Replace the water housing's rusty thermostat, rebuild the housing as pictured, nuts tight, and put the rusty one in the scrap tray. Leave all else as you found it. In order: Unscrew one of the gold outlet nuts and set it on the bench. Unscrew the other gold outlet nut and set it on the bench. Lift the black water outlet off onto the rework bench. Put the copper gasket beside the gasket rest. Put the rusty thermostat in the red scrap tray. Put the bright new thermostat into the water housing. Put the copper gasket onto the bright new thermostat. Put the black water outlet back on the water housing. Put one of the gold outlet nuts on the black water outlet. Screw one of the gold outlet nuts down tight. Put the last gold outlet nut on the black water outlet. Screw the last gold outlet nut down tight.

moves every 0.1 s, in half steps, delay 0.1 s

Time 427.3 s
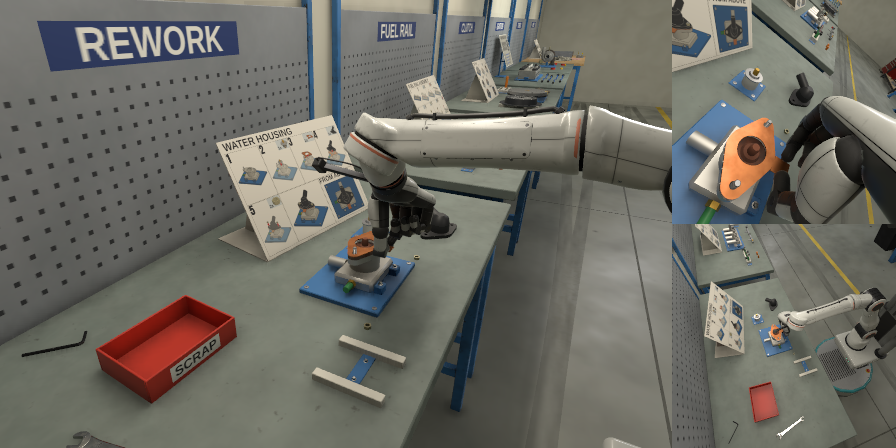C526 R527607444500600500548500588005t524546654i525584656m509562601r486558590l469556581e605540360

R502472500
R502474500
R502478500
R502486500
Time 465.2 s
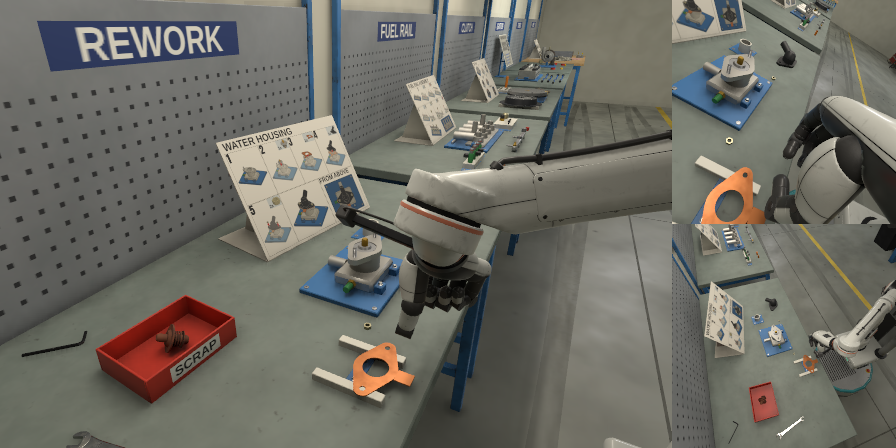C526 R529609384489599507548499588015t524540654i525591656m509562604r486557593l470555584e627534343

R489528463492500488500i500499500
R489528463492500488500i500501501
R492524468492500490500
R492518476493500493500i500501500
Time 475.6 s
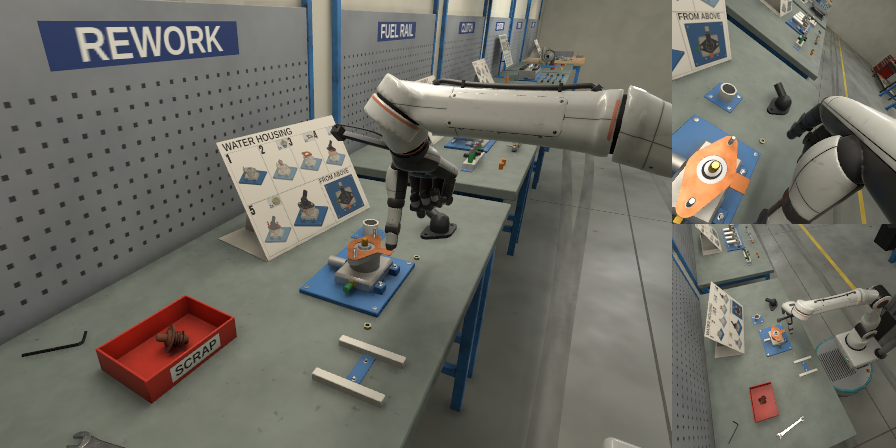C526 R536593445501600502551498586096t522486676i521647676m509561606r486557593l469555584e611538357

hold
R517498509503502505500t500511501i500488502
R532496522508506512500t500517501i500482502
R547494531513510517500t500516501i500482502
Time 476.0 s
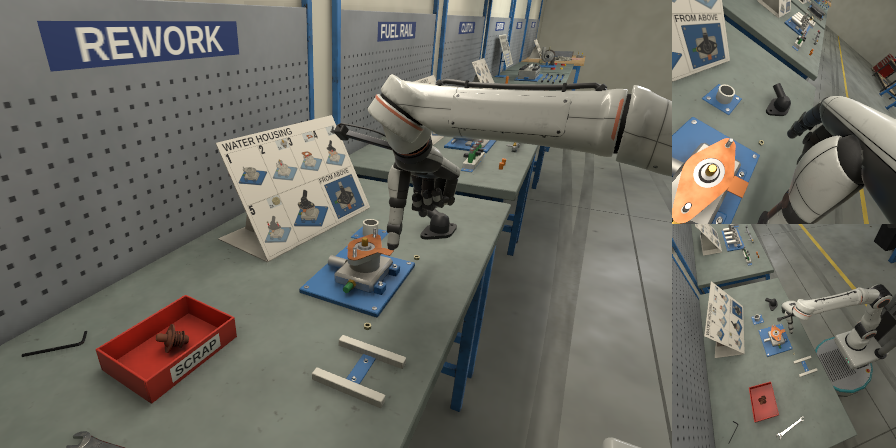C526 R538593447498600504552497585090t521490676i521641677m509561606r486557593l469555584e612537357

R556494537517510519500t500512500i500487500
R561494542519512520500t500512500i500488500
R561494542521512520500t500513500i500489500
R559500544521512520500t500512500i500488500
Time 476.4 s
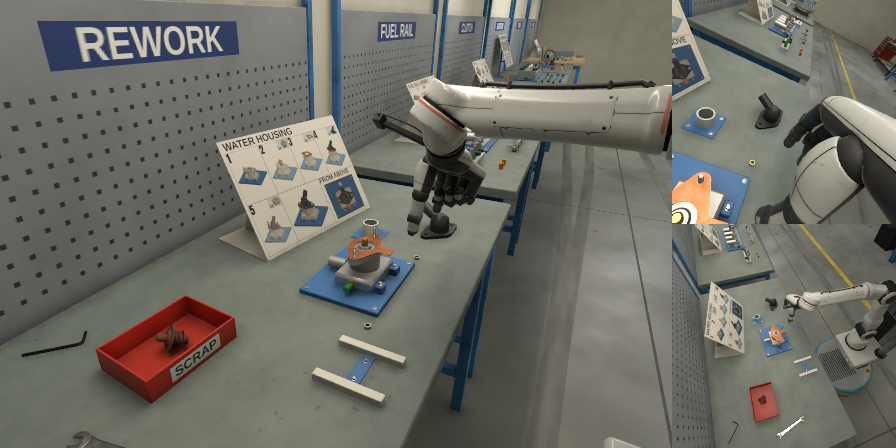C526 R550592457483597519560495580059t521510676i521620678m509561606r486557594l469555584e625534350

R557504543521514520500t500511500i500488500
R554512545521514520500t500511500i500495500
R552518547519514520500t500508500i500495500
R550524546519514520500i500493499m500500499r500500499
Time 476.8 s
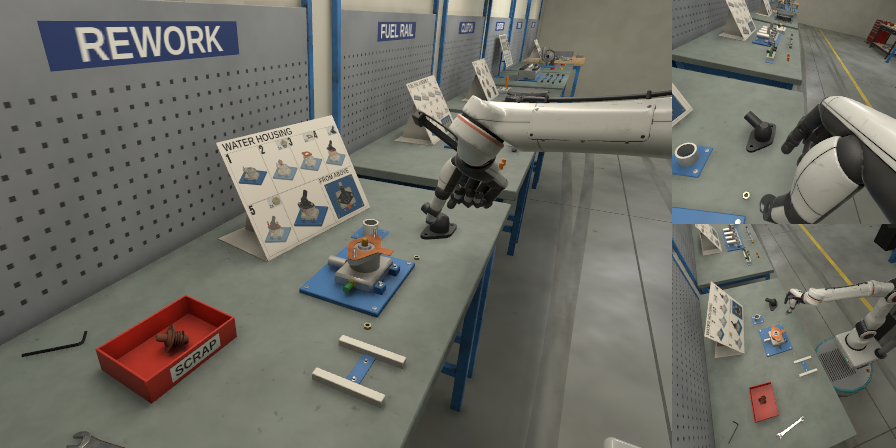C526 R562595468470589534568495573041t521523676i521610678m509561606r486557594l469555584e632534345

R544528545519512518500t500499500i500498500m500501500r499500500
R542534547519512518500t500502500i500497500
R540538546519512518500t500501500i500502500r500500501
R538542546519512516500i500501500
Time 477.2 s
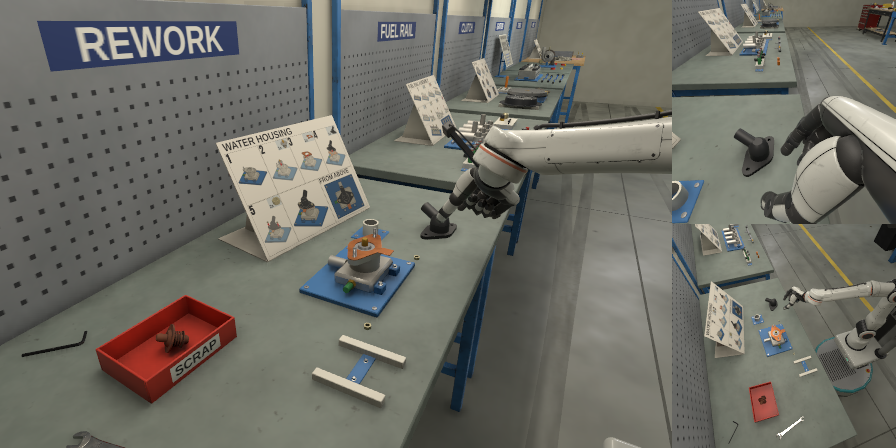C526 R569600478462580546574496567038t521525677i521606678m509562605r486557593l469555584e633534343

R534542545519512516500
R532544545517512518500
R534544545517512518500
R527536538513510515500
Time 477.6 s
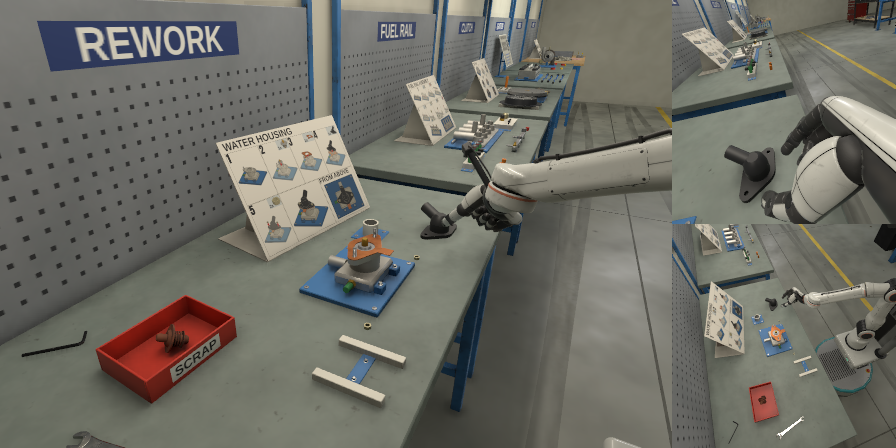C526 R576609489456568558579499561038t521525677i522608678m509562606r486557594l469555584e632534346

R519526526510508510500
R512514512507506505500
hold
hold
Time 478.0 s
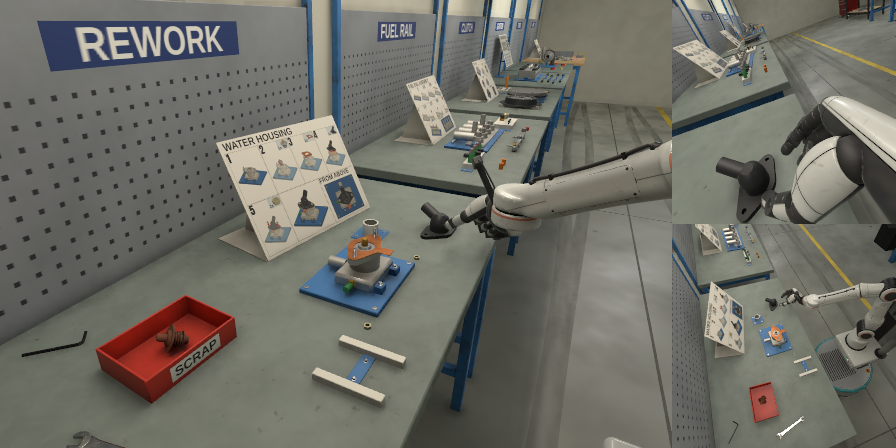C526 R580614494454561564582501557038t521525677i521608678m509562606r486557594l469555584e629534350

R500500500
hold
hold
R494502509
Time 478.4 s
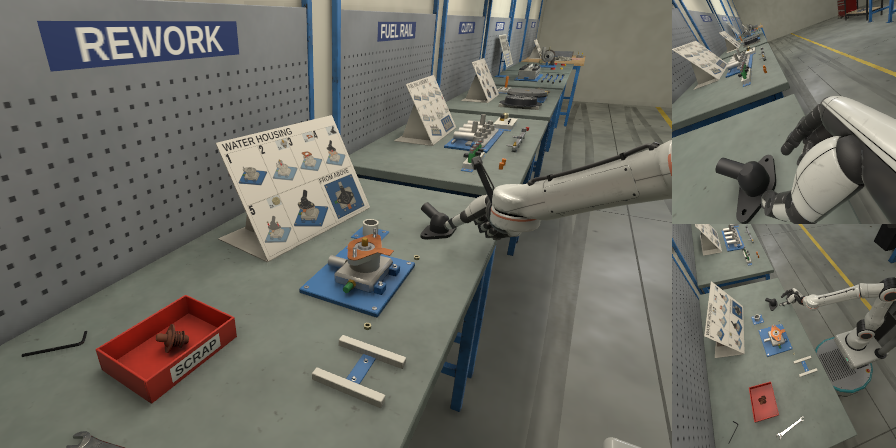C526 R580614495455561565582500557038t521525677i521608678m509562606r486557594l469555584e629534351

R486508520
R478514532
R474518538
R477518534
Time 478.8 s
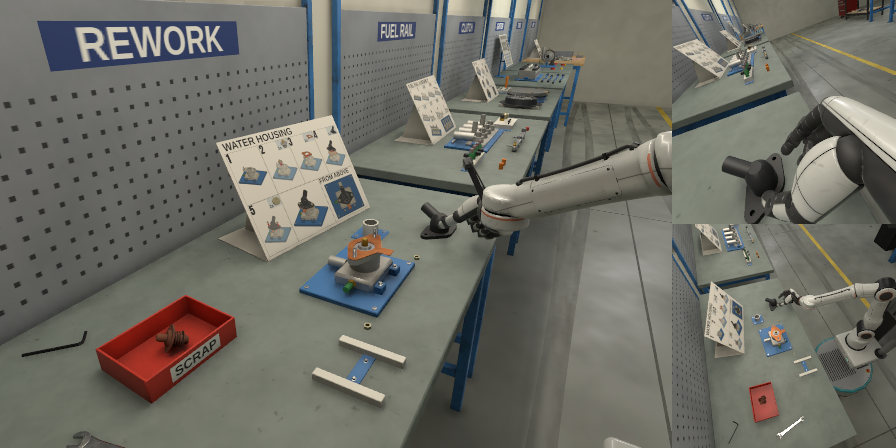C526 R576616500455562565582500557038t521525677i521608678m509562606r486557594l469555584e626535356

R483514525
R486512520
R489512516
R491512515
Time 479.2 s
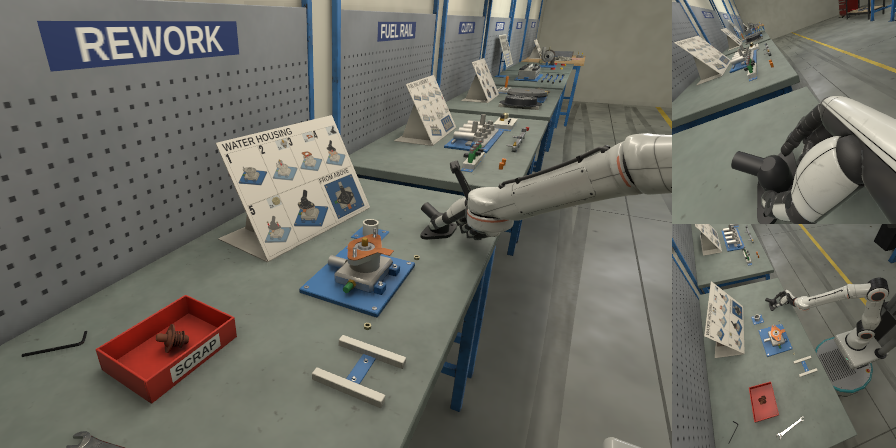C526 R572620506455562565582500557038t521525677i521608678m509562606r486557594l469555584e621537364

R492510511
R495504505
hold
hold
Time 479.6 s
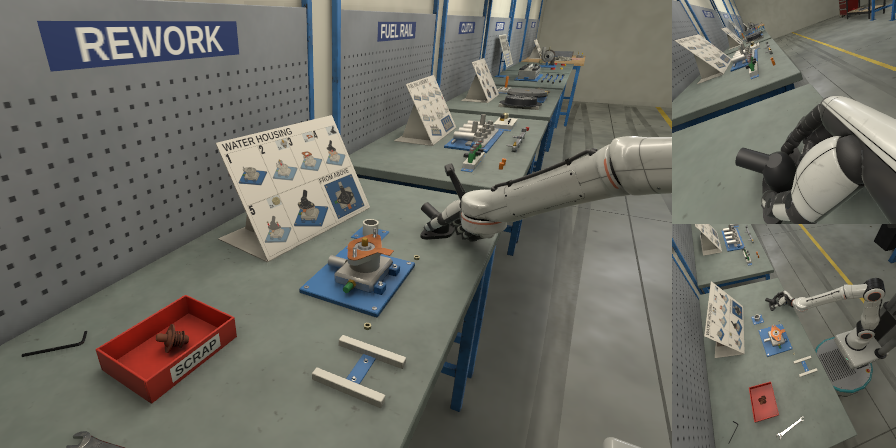C526 R570622508455561565582500557038t521525677i521608678m509562606r486557594l469555584e620538367

R502500498t500503500i500498500
Rt500505500i500496500
Rt500505500i500496500
Rt500505500i500496500
Rt500504500i500496500
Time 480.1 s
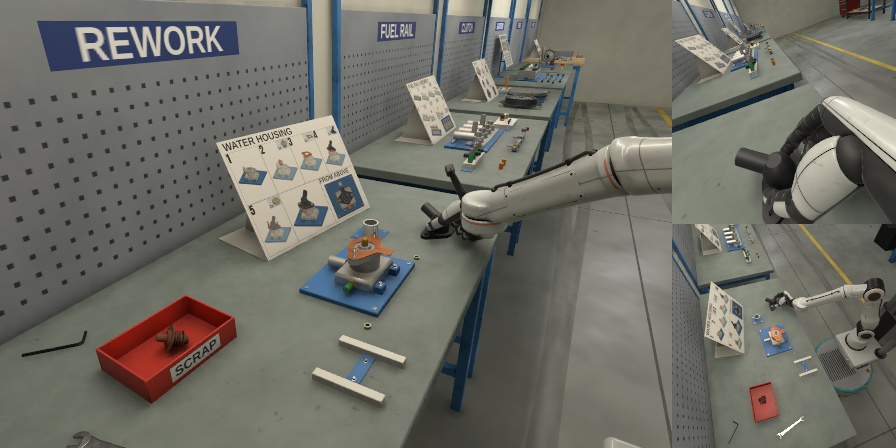C526 R571622508455561565582500557032t522530677i522604678m509562606r486557594l469555584e620538367

Rt500504500i500496500
Rt500499500i499500500
Rt501508498i501492498m500500498r500500498l501500499
Rt501518496i502483496m500499495r500500496l501501496
Rt502525494i503476494r500500496
Rm500500495r500500496l501501496
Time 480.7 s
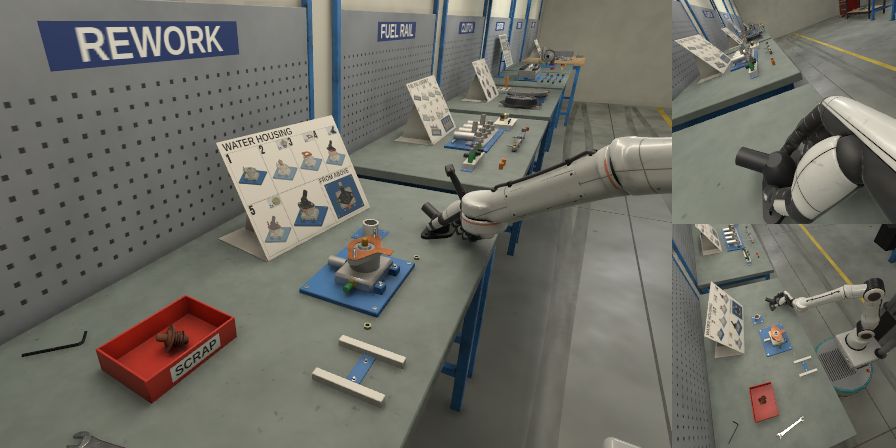C526 R571622508455561565582500557027t522533676i522601677m509562602r486557591l470556582e620538367

Ri503477495m500500495r500500496l501501497
Rr500500496l501501497
Rm500500496r500501496l500501497
Rt502524494m500500496r500501496l500501497
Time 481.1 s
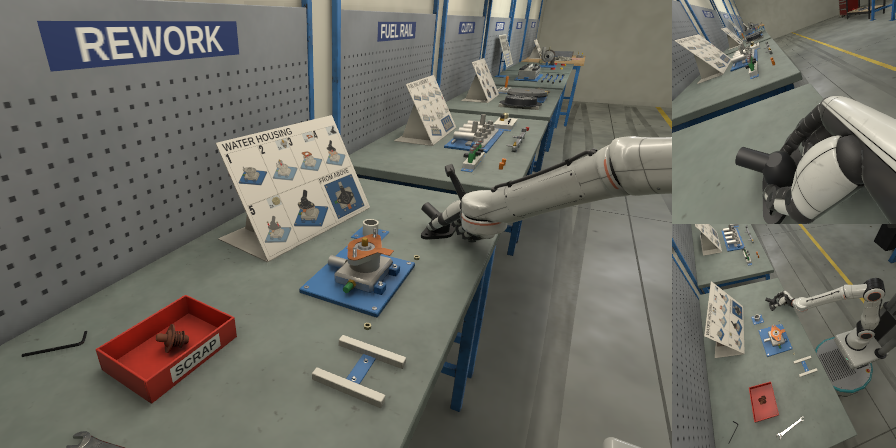C526 R571622508455561565582500557026t522533676i522600678m509562597r486557586l470557578e620538367

hold
Rm500500496r499501496l500501497
R500496498
Ri502477494m500501497r499501497l500501497
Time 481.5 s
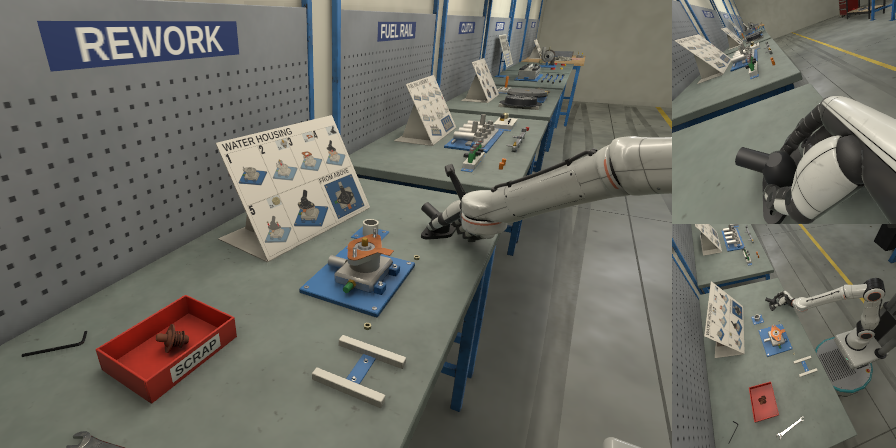C526 R571622508455561565582500557026t522534676i522600678m509562592r486558582l470559574e620538367

hold
R500498498m500502498r500502499
hold
hold
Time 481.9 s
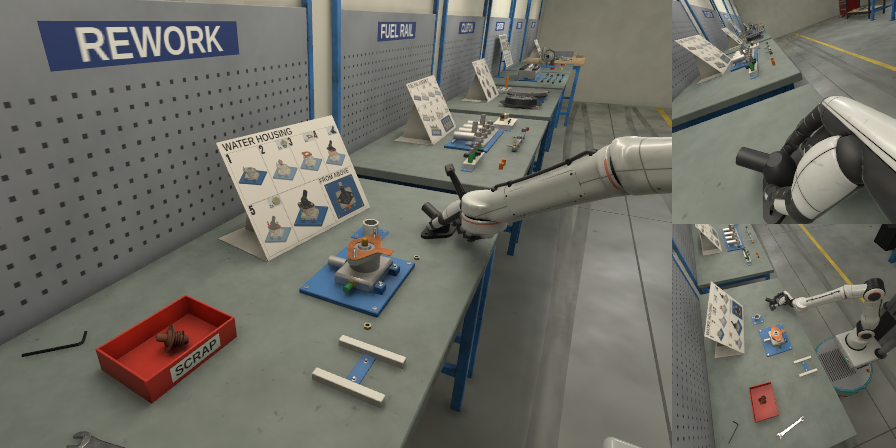C526 R570622508455561565582500557027t522534676i521600678m509564589r486559580l469559572e620538367

R500482498
R500464498
R501444496
R499436494500498500500
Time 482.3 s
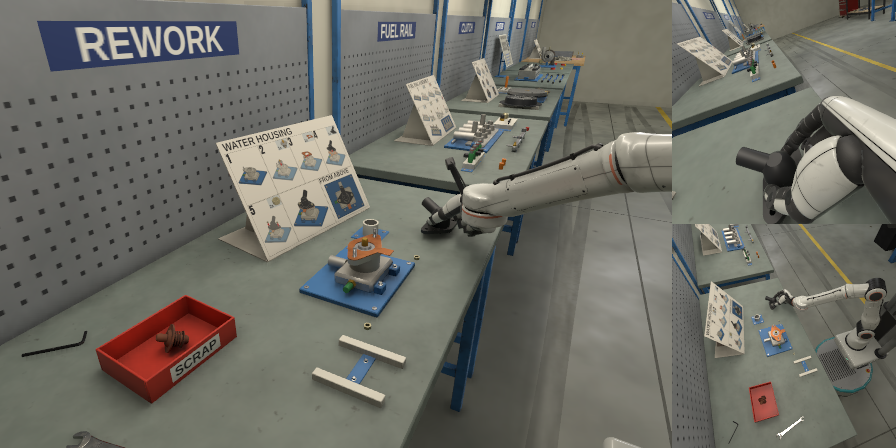C526 R570615508455561565582500557027t522534676i521600678m509564589r486560580l469559572e621537364

R490432486500494500500
R478434475500492500500
R464444456500488500500
R449448439500482500500
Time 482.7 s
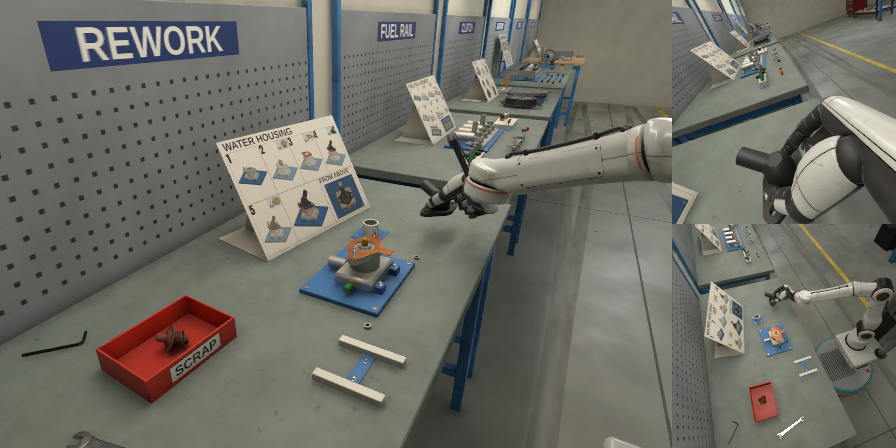C526 R567603504452561563580500561027t522534676i521600678m509564589r486560580l469559572e624535359

R442452430500478500500
R440456429498476500500
R438460429498476500500
R437462427500478502500
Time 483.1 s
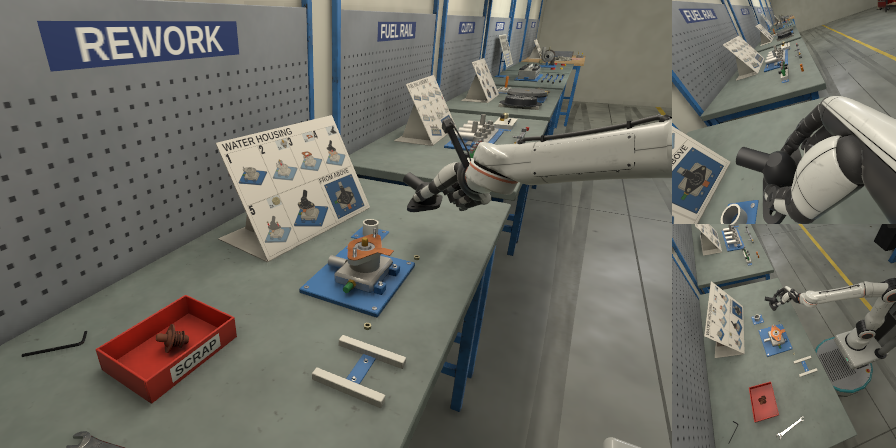C526 R553593488443562554569500572027t522534676i521600678m509564589r486560580l469559572e629534348

R435474424500478502500
R433486422498478500500
R433500422498482500500
R432510420500484502500
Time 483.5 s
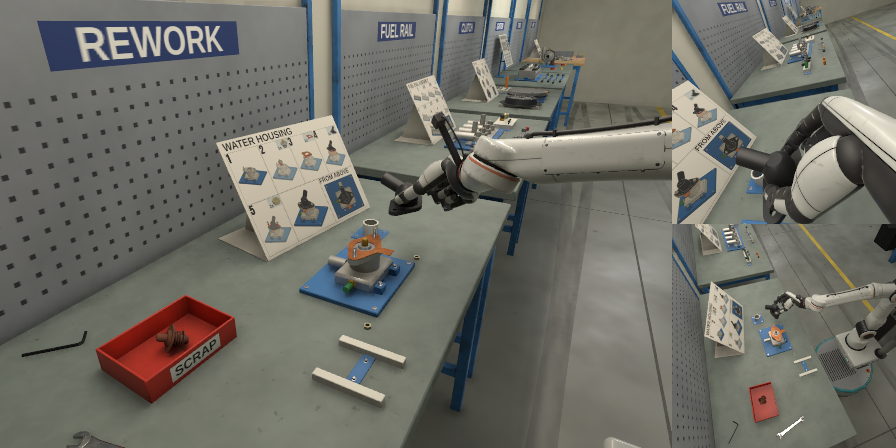C526 R539588471436562546558500582027t522534676i521600678m509564589r486560580l469559572e635534342

R435516424500484502500
R441518434498486500500
R456514451498490500500
R472510466500492502500
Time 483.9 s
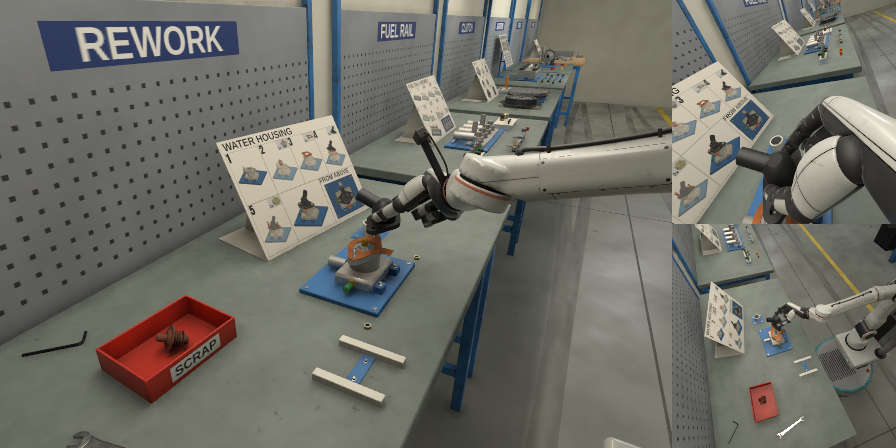C526 R524591454432562539550500587027t522534676i521600678m509564589r486560580l469559572e636534341

R487506483
hold
R502498500498498500500
R502498500
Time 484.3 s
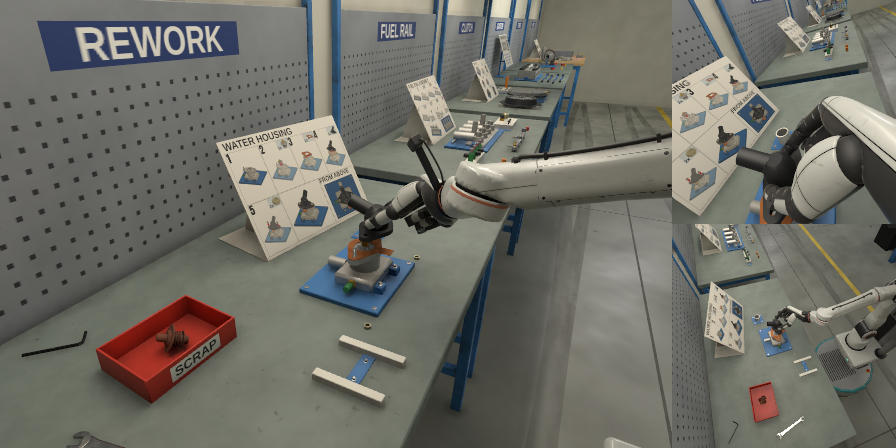C526 R522592452430561537548500588027t522534676i521600678m509564589r486560580l469559572e637534341

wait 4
R502500500
hold
hold
hold
R491500496t501523494r499501499
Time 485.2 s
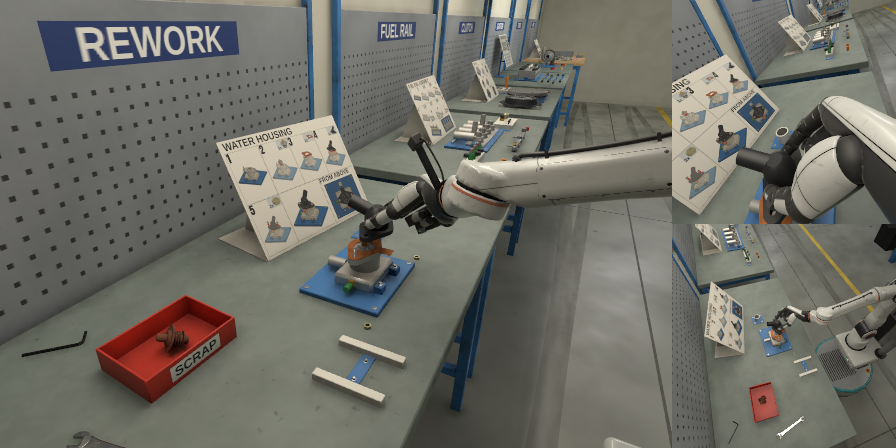C526 R522592452430562537547501588027t522534676i521600678m509564589r486560580l469559572e637534341

R481504490
R476506487500498498500
R476506487
R483508491
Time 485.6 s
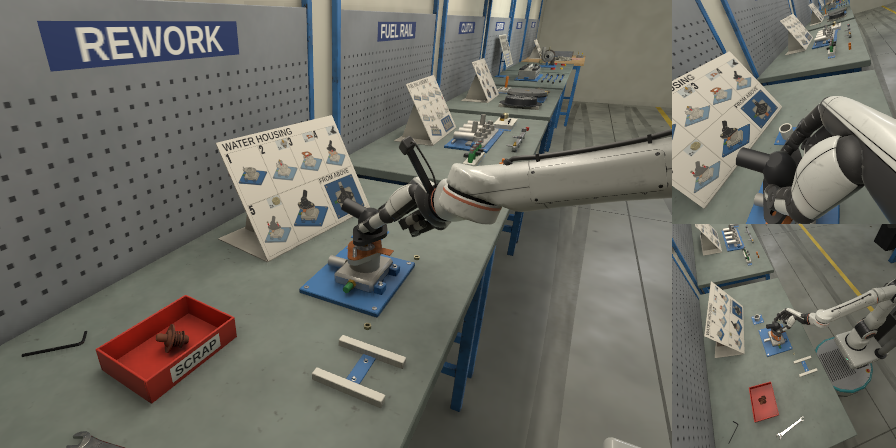C526 R518594450431562537547500588027t521534676i521600678m509564589r485561579l469559572e635534342

R494512497
R500512500
R502508500
hold
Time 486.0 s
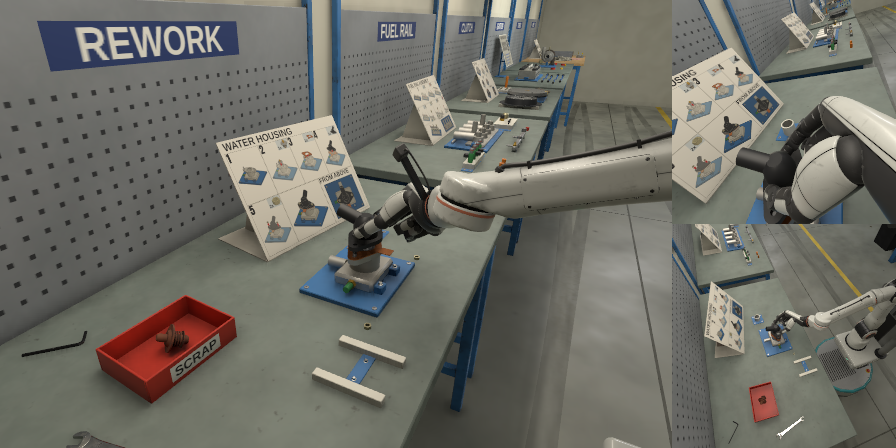C526 R516596449431562537547500588027t521534676i521600678m509564589r485561579l469559572e633534343

hold
hold
R502506498
R502514498
R502518500
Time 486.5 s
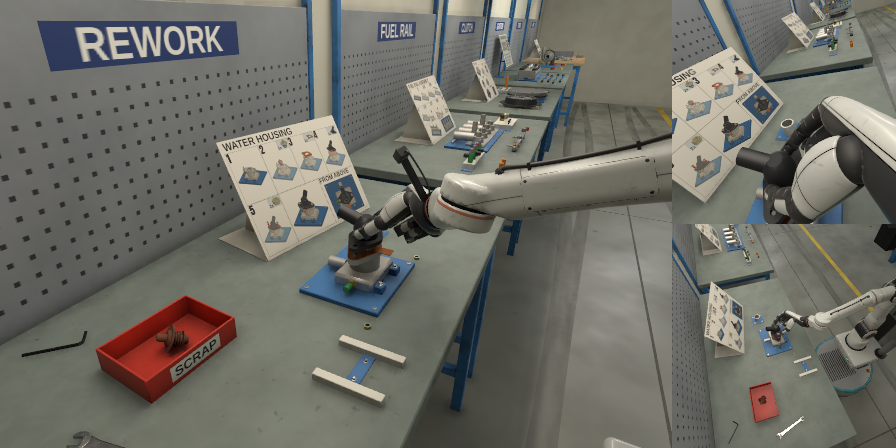C526 R516597449431562536547500589027t521534676i521600678m509564589r485561579l469559572e633534343

R502516500
hold
hold
hold
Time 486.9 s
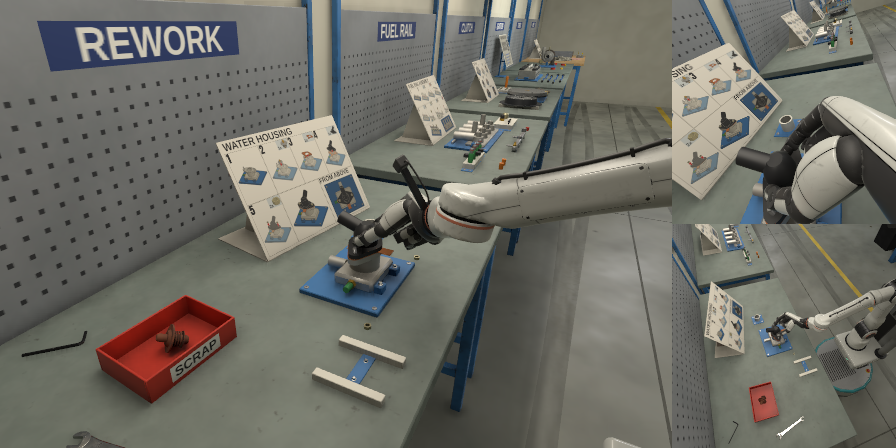C526 R516600449430562536546500589027t521534676i521600678m509564589r485561579l469559572e632534344

R502500500t501512498i502488498
Rt499500500i500499500l500500501
Rt500499500i500501500l500500501
Rt500499500i500502500l501500500
Rt500499500i500502500l501500500
Rt500498500i500502500
Rt500494500i500504500m500498506r500498505l501497503
Rt500494500m500497510l500498504
Rm500498512r500498510l501497508
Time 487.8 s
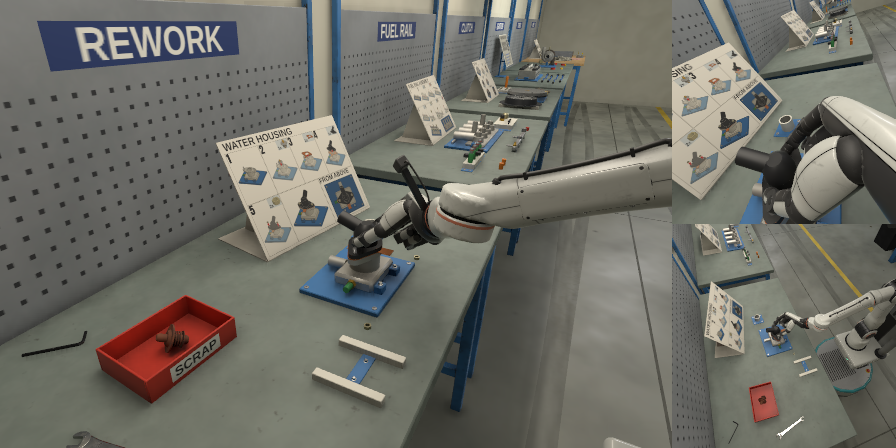C526 R516601449431562536547500589032t521530676i522604678m509563592r485559582l469558574e632534344

Rt500494500i499504500m500500509r500499507l501499505
Rt500494501i499505501m500501506r500500505
Rt500493501i499506501m500501504r500500503l501500502
R505494497t500493501r500500503l500500502
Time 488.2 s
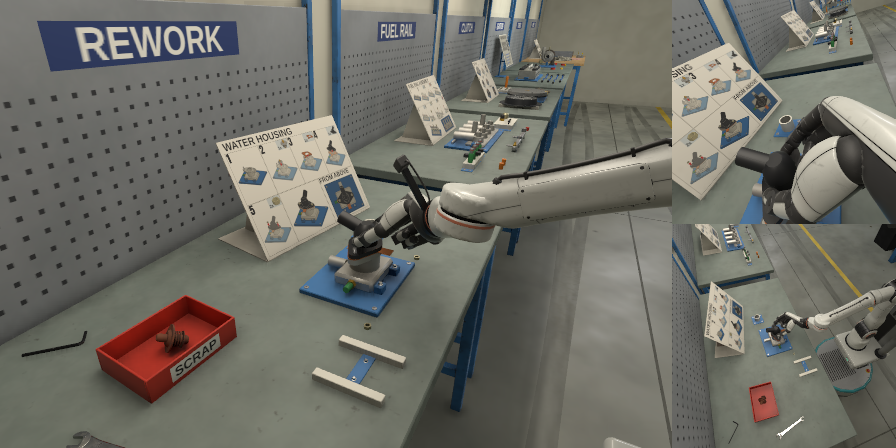C526 R516600449431562536546500589033t521529676i521604678m509562603r486558590l469556580e632534344

R509486494t500492501i500507500l500500502
R520478490t500493501r500499502l500500503
R529470487i500500499r500499502
R541464486t500501500i500497500l501500502
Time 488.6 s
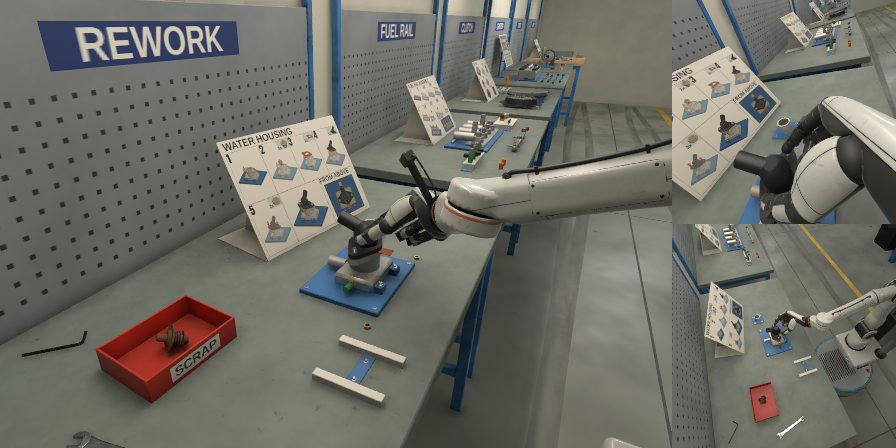C526 R519597448431562536547500588044t521521677i521611678m509562605r486557593l469556583e635534342

R548466485t500504499
R545472488
R534480492
R521486496t500501500
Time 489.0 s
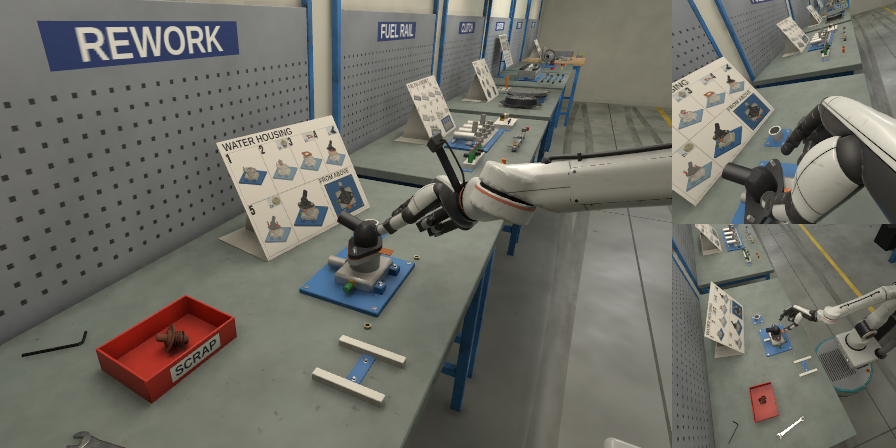C526 R529590445430562537547500589039t521525676i521608678m509562605r486557594l470556584e645535336

hold
hold
hold
hold
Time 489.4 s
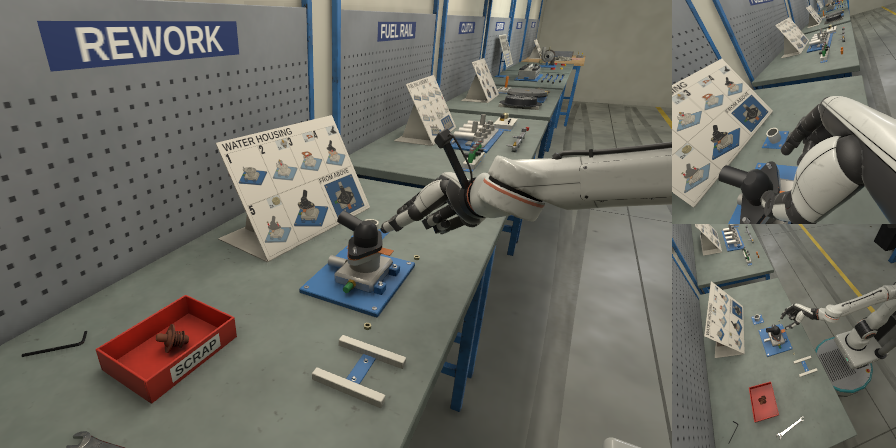C526 R531589444430562536547500589039t521525677i521608678m509562605r486557594l470556584e647535334

Rt500499500i500502500
Rt500491502i500512502
Rt500476502i500522502
Rt500466500i500533499
Rt500473498i500528496
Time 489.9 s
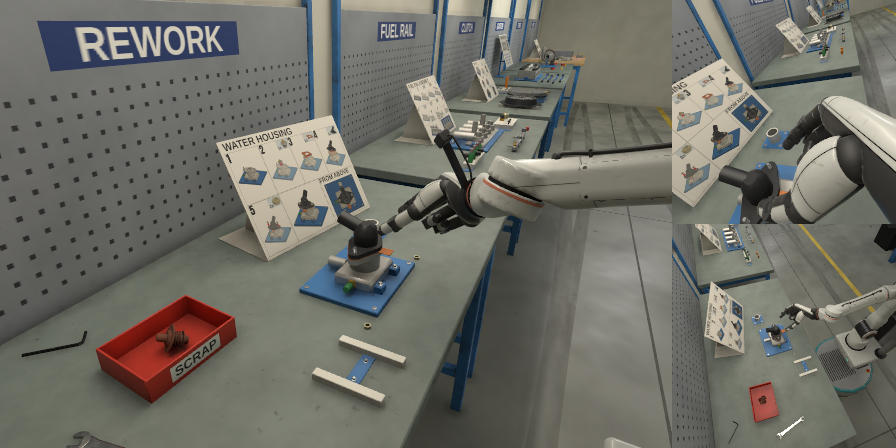C526 R531589444431562536547500589073t521502679i521631680m509562605r486557594l470556584e647535334

Rt500482496
hold
hold
hold
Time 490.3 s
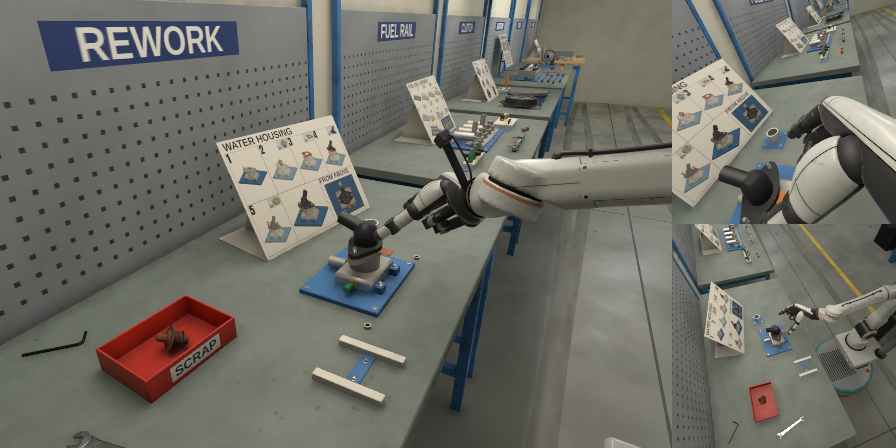C526 R531589444431562536547500589097t521485675i521645677m509562605r486557594l470556584e647535334

R507500505503490494500t500509502i500497501
R510502512506480489500t500515502i500491501
R515504519507474487500t500517502i500488501
R514504521507470485500t500512500i500489500
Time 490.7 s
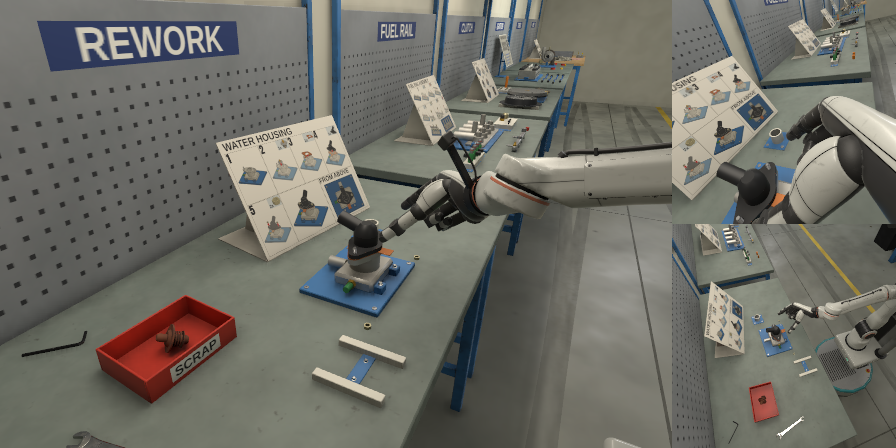C526 R532590446431565531537495593083t521496677i521638679m509562605r486557594l470556584e648535333

R514502521507472483500t500510499i500491499
R515502519507474485500t500510500i500490500
R513502515507476487500t500512500i500489500
R511500514506480489500t500512500i500488500
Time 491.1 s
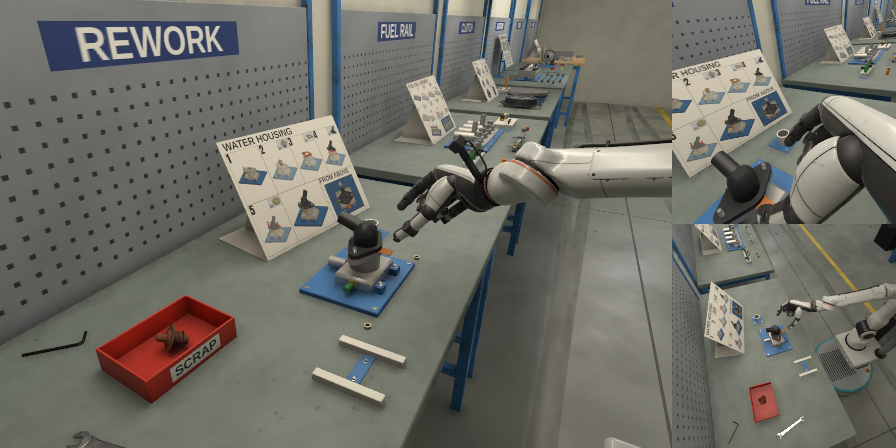C526 R535592450434573519513486598060t521511677i521623678m509562605r486557594l470556584e645535330

R510500514504482491500t500510498i500489498
R508502512504482491500t500508494i500489490
R508502512506482491500t500508488i501488482
R508500512506482491500t501508484i502489481
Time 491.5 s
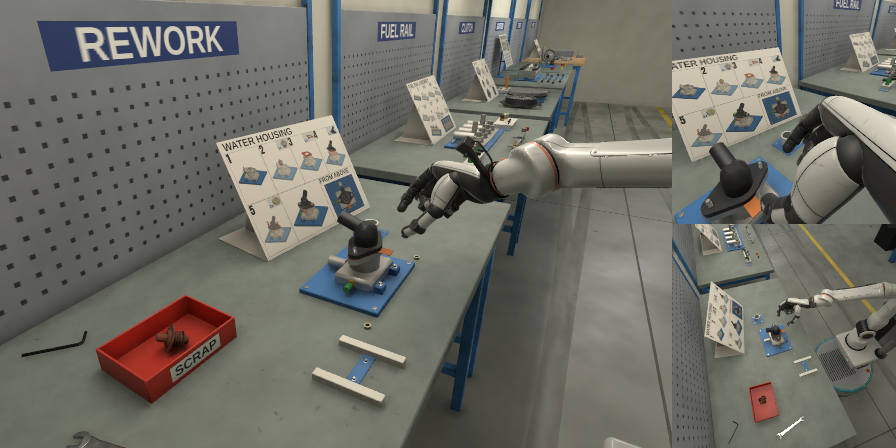C526 R536592452437576513500483598041t522523673i521609672m509562605r486557594l470556584e643535331

R508500512504482491500t500503491i502490488
R508502512504482491500t501505490i502490496
R508502514506480489500t502509494i501494500
R510502514507476487500t502512494i501495500
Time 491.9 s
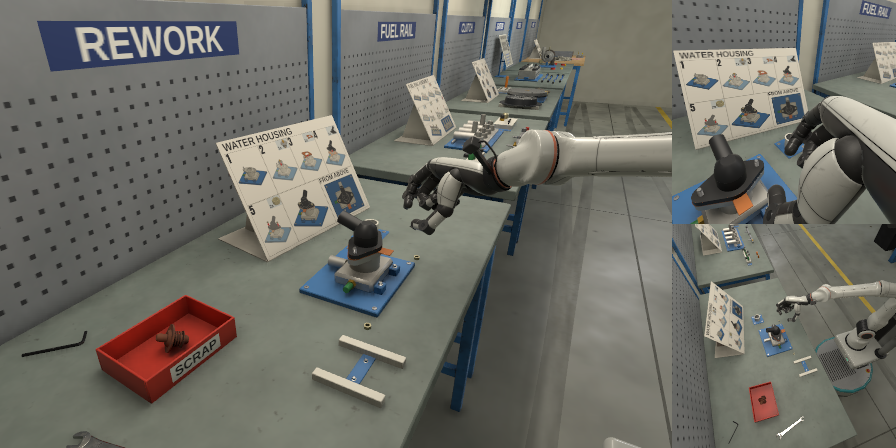C526 R538593455442581508485480597027t523530658i524595657m509562605r486557594l470556584e640534333

R511502516507474487500t501509498i500495500
R513502519509470485500t500506500
R512504521509466483500t500502500
R510504520507466483500
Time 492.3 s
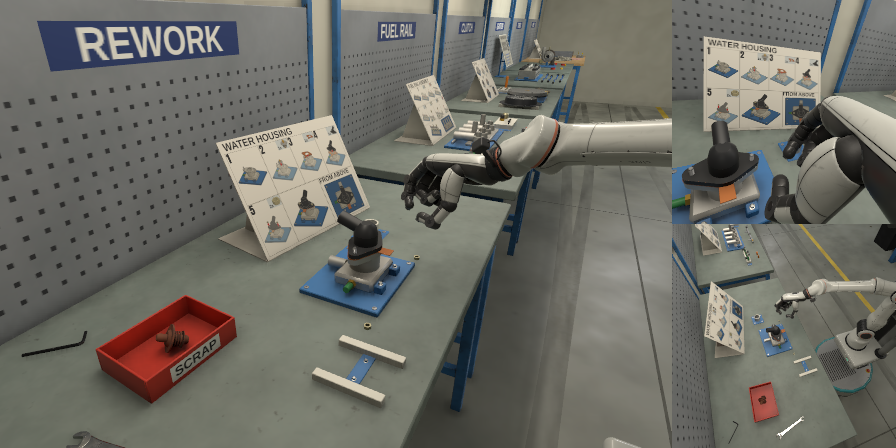C526 R541594458451587501462477590013t524541655i525590657m509562605r486557594l470556584e636534338

R510504520507468483500t500502500
R512504521509468483500t500500499i500498499r500500499
R513504519509468483500t501500500i500500499
R513504519507468483500t500501500
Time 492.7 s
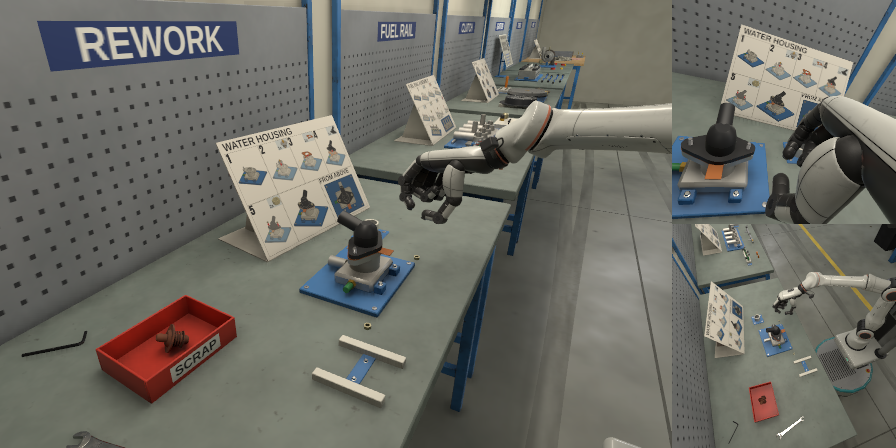C526 R544596463463593496438479575012t524543654i525589657m509562605r486557594l470556584e632534348

R513504519507468483500i500501500
R513506519508466481500
R511506518507468483500
R511506518507468483500
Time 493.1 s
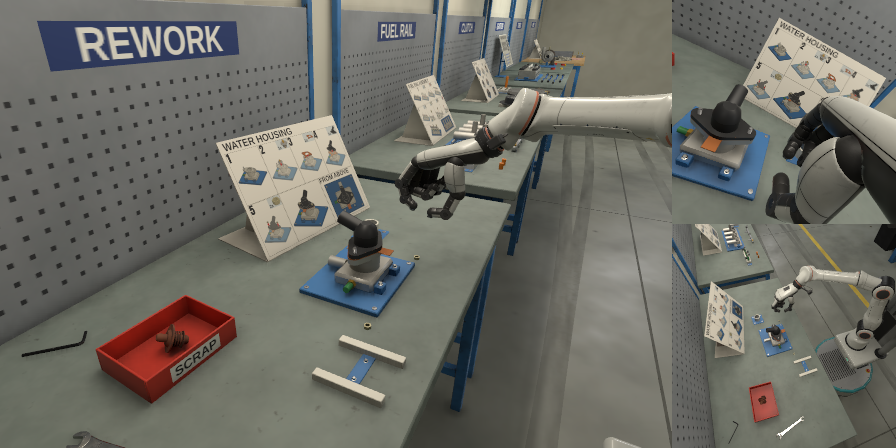C526 R548598467480598495417486553011t524544655i525590656m509562605r486557593l470556584e627536361

R511510518507468483500
R511518518508468481500
R511528518507470483500
R507538518507474487500
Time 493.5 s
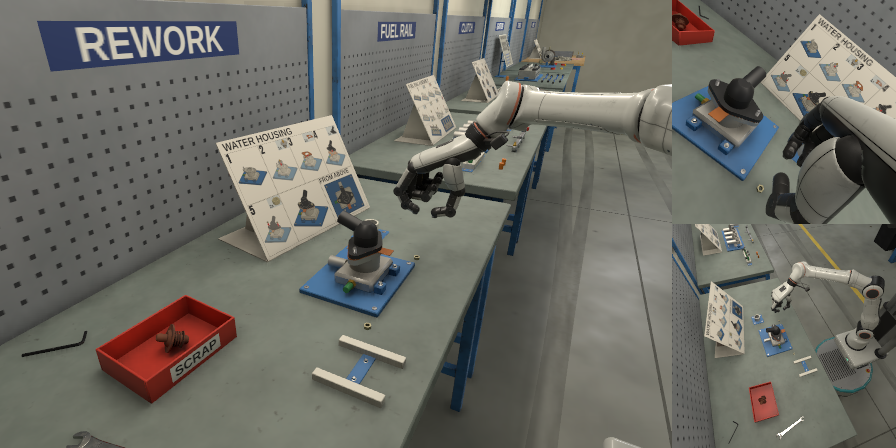C526 R551602472495600498405495530011t524544655i525590656m509562605r486557593l470556584e623539371

R505548515504482491500
R502552511501490494500
R500554508500496498500
R499554506
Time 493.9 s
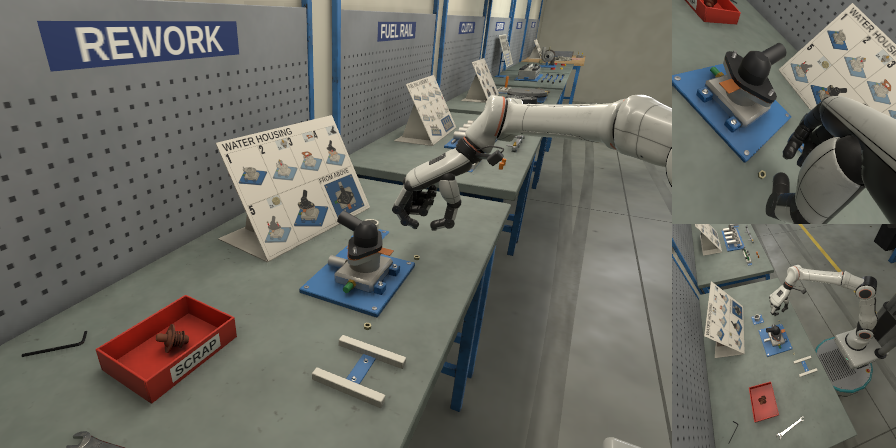C526 R552612475500600500402500521011t524544655i525590656m509562605r486557593l470556584e621541376

R499550506502500500500
R499540504
R500528502
R502514500
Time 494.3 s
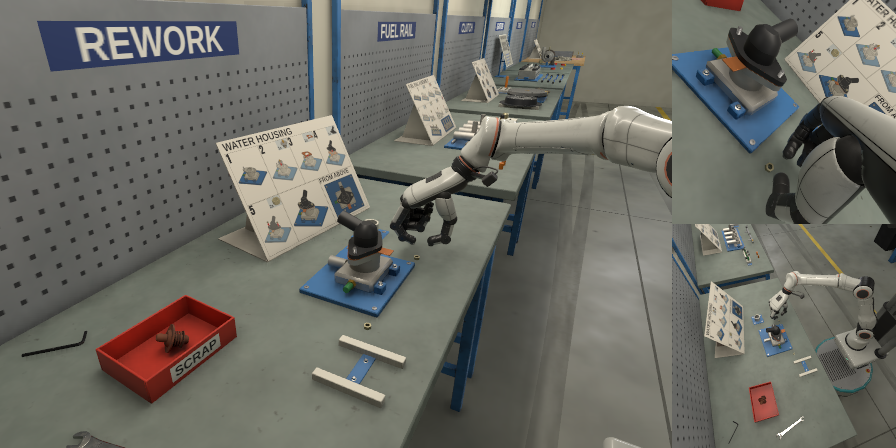C526 R551623477500600500402500521011t524544655i525590656m509562605r486557593l470556584e620542379

hold
hold
R500496498
hold
hold
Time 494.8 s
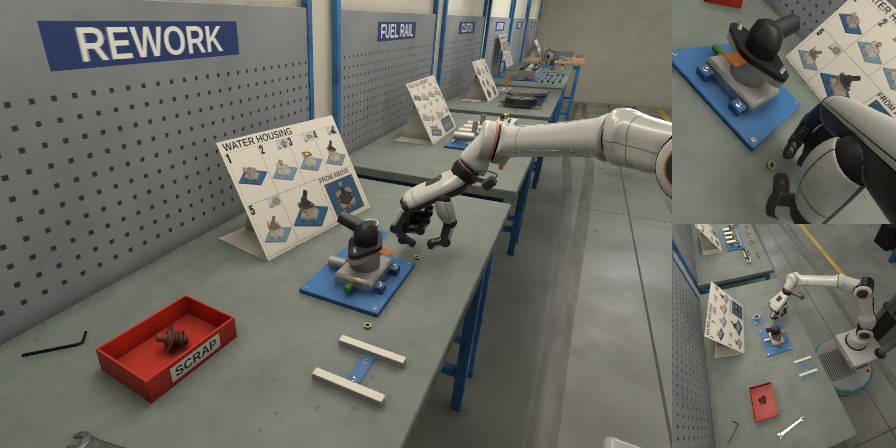C526 R551623477500600500402500521011t524544655i525590656m509562605r486557593l470556584e620542379

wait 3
R501496496
hold
R500498498
hold
R500500498
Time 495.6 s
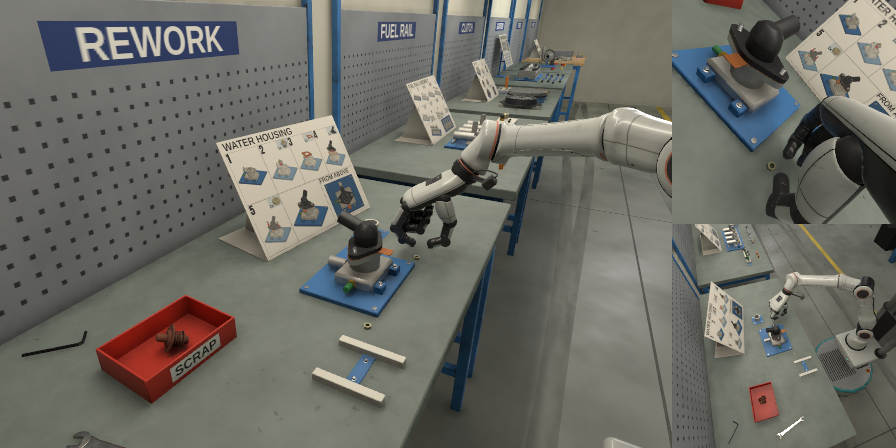C526 R551623476500600500402500521011t524544655i525590656m509562605r486557593l470556584e620542379

R496508497500498500500
R491518496500496500500
R489526496500496500500
R491524496500496500500
